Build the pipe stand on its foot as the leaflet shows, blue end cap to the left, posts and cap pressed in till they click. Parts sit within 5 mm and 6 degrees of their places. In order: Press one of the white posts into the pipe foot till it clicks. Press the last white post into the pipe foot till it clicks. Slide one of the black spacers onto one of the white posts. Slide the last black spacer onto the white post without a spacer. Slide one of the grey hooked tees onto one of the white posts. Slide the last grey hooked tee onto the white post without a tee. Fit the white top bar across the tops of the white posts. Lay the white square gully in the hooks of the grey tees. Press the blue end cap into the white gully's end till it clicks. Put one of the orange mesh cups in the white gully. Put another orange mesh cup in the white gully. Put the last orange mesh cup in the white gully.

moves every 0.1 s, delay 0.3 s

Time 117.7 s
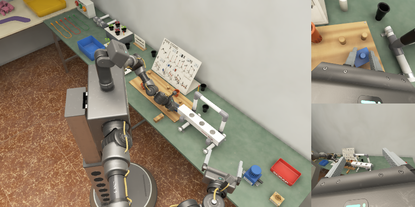C550 R569721367538511592592507461110e474725297 L547874554568571517524500403036e466792591

hold
hold
hold
R505510513 L500488500
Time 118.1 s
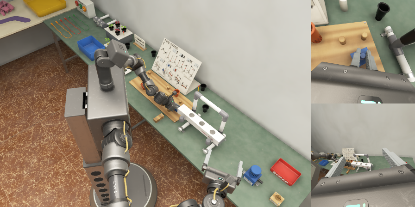C550 R569721367538511592592507461110e474725297 L547874554568571517524500403016e466792591

R511522526 L499477500498499500500
R517534537499500501500 L498475499491494500500
R521541541497501502500 L497481498483489500500
R522547543495502502500 L495485497478486499500
R522550541494503503484 L494486497477486499500
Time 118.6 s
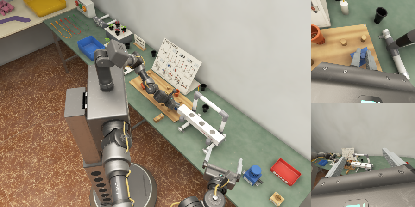C550 R572726374538511592592507461110e477728298 L547868554568571516525498403016e465790593

R521552539492503504500 L493487495476486499500
R522553536491504505460 L494488496477485500500
R523556534490504505467 L494490496477485500500
R523557533489504505460 L494491495476485500500
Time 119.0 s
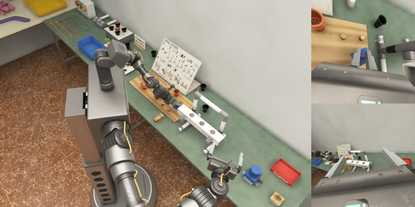C550 R581746391540518590591508459109e492743302 L545862553567574507543470415016e460785597

R522558532488503505467 L494491495476485500500
R522558530488503505460 L494490495476485500500
R521559529488503505471 L494490495477485499500
R521560529488503505470 L494490495476485499500
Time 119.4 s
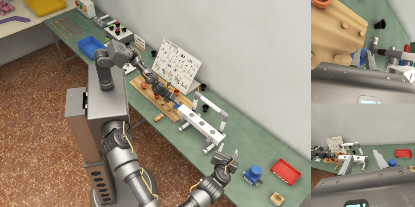C550 R591769405542534584588508453051e507755311 L542857551566575496559445440016e456782600

R520560528488503505500 L494490493476485500500e491493505
R520560528488503505500e527516536 L495489493476486500500e492493505
R519560529489502504500 L495489492477485500500e491496503
R518559530489502503500 L495489492477485500500e490497502
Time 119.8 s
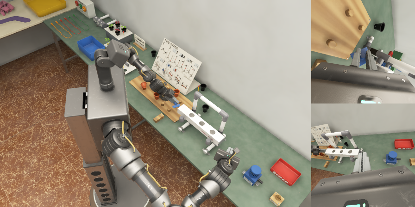C550 R599793417542550576586506449000e521764324 L540853549568572486568431475016e452779603

R516558531490502503500 L495489491477485500500
R514557534491502503500 L496489491476485500500
R512553538493501502500 L498489489477486500500
R507548541494501501500 L500490488480487499500
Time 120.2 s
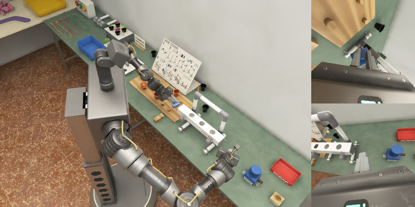C550 R607817429540563566585503447000e531771339 L538849546572566478569429513016e448777604

R501537541 L502492487485490500500
R496525537 L504494487490493500500
R493514528 L506496488
R491508520 L507499489
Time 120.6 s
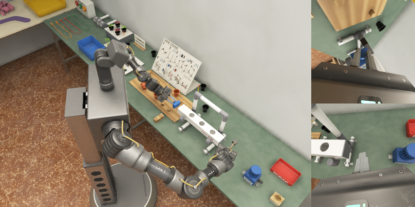C550 R611840447538571559584500446000e539780364 L537845541577558473563440549016e444779603

R493504513
R495502510 L502500498500500500500
R497501505
hold
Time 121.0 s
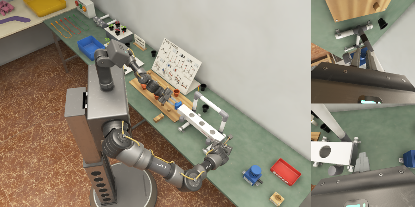C550 R608844456539571559584500445000e539783370 L540844536577557473562442553016e446782602

hold
R500500500
hold
L500500498
R499499501 L502501495501499500500
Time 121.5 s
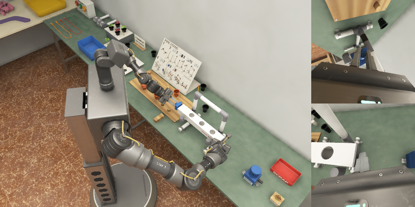C550 R607845457539571559584500445000e539784371 L540844536577557473561442553016e446782601

L504502493
L505501493501499499500
L505500494
L505500493
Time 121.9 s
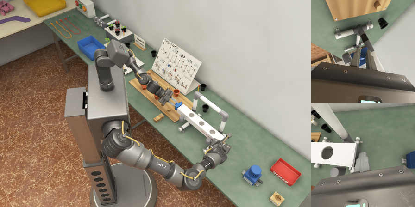C550 R607845458539571559584500445000e539784371 L540844535578558474561441553016e447783601

L505500494
hold
hold
hold
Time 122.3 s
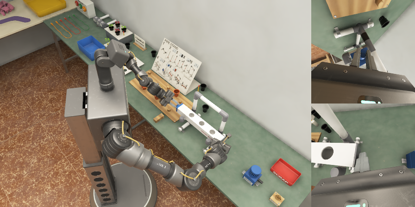C550 R607845458539571559584500445000e539784371 L542845532578557475560441553016e448786599

R499500501 L501499498
R498500502 L503500496
R496500504 L505500495
R494500506 L505499493
R492500509 L506499492
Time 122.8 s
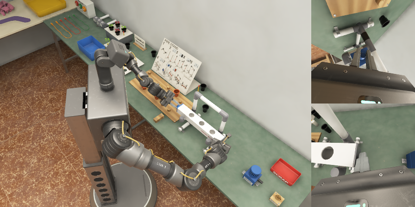C550 R607845458539571559583500445000e539784371 L543845532578557475560441553016e449787598

R491500511 L507499491
R490501512
L506499492
L506499492
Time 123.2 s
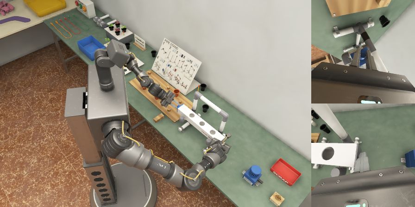C550 R607845457541571558582499443000e539784371 L544845531578558476560441553016e450788598

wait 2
R493501508 L505499494
R496501505 L503498496
R499500502 L501498497
R501500500 L500498499
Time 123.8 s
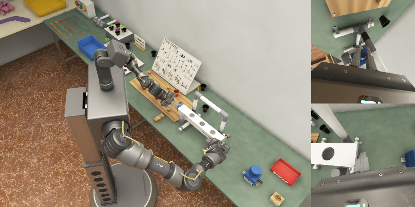C550 R607845458541571557582498443000e538785371 L544845531578558476560440553016e450788597

R501500499
hold
hold
hold
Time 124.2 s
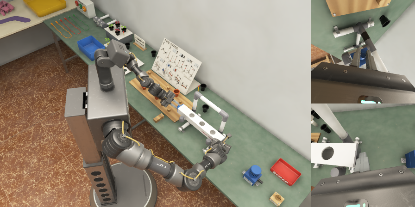C550 R608845457540571559583500445000e539784371 L544845531578558476561441553016e450788598

L500499500500500500524
hold
hold
hold
hold
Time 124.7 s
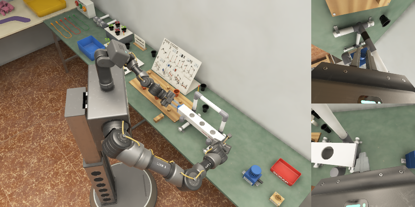C550 R608845457539571559584500445000e539784371 L544844531578558475561441553018e450788598

hold
R502497495 L494497501
R505492485 L484490504
R507485472500500500532 L478485512503502500500
R506477462 L478486524508506499500
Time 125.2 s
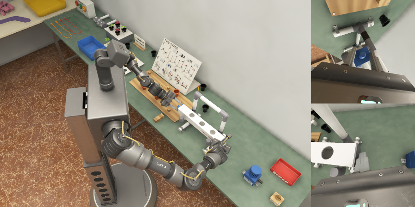C550 R608845457539571559584500445000e539784371 L544844531578557475561441553040e450788598

R504472458500500500540 L484491531514510499500
R503470457500500500540 L491498533519513499500
R502469459500500500540 L496502531522515499506
R499470462500500500532 L498505529523515499500
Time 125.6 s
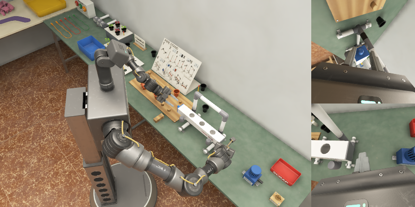C550 R610838445539571559584500445006e539780363 L536839538577559475563437545040e444780603

R497474468 L498505528523515499516
R497480479 L499505525523515500500
R498488488 L499505524523515500510
R499496495 L500506524523516500500
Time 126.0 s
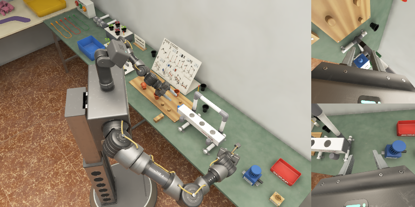C550 R610825429540571559583499445060e536773349 L534840551573565479567427510053e442769608

L499506523522516500511
L499506522522515500500
L499506521522516500509
L500506522522516500500
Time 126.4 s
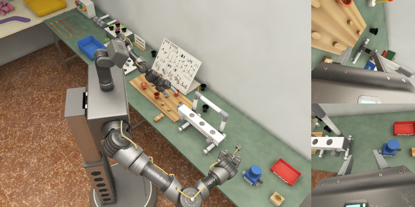C550 R609821424539571559583499445060e535769343 L534842561570570485565429472073e442765609

L500507522522516500505
L500507522522516500500
L500508522521516500500
L500508523521517500500
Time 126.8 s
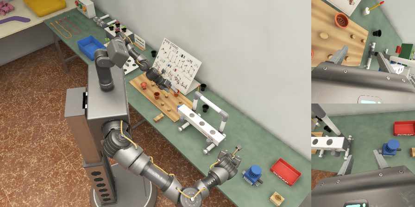C550 R609821424539571559584499445060e535769343 L534845570567573492554443438091e442762610

L500510523521517500500
L500512524522517499500e502500500
L501515522521517499500
L502517523520516499500
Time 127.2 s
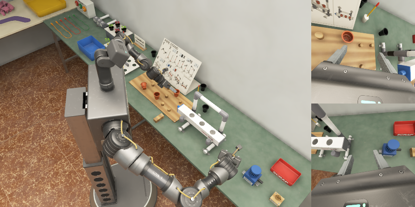C550 R609821424539571559583499445060e535769343 L534848579566575498536466413091e442762610

L503519519515512500500
L504520513510508500500
L506518507506504500500
L506515503
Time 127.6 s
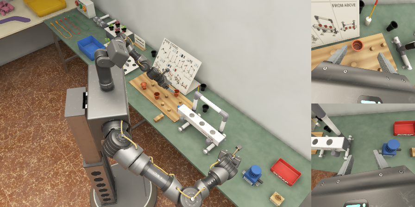C550 R609821424539571559584499445060e535769343 L534855588568574504514493401091e443763610

L504509501
L502504500
hold
hold
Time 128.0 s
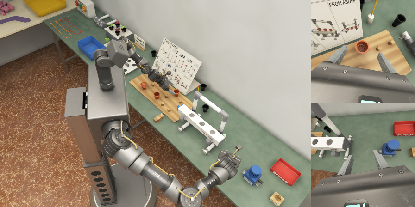C550 R609821424539571559583499445060e535769343 L537862591568573506508500400091e445768608

hold
L506506501500500500477
L512512502
L517517503
L518518503
